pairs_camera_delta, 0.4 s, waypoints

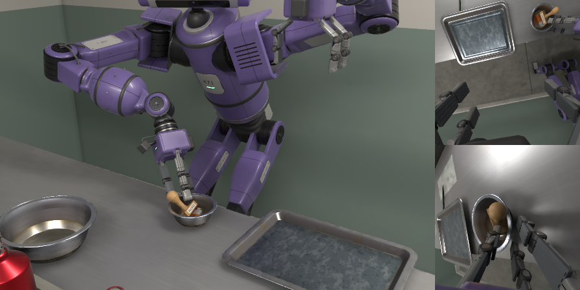R -86 128 1225, 28 93 -23, -34 32 89, 25. L 198 -174 1050, 1 93 38, -83 -20 52, 128. Camera 1366, -1 -93 -38

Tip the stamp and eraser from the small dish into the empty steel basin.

R: position x=+0 y=+0 z=+0 rotation rx=+0.0 ry=+0.0 rz=+0.0 grip=-25 | L: position x=+0 y=+0 z=+0
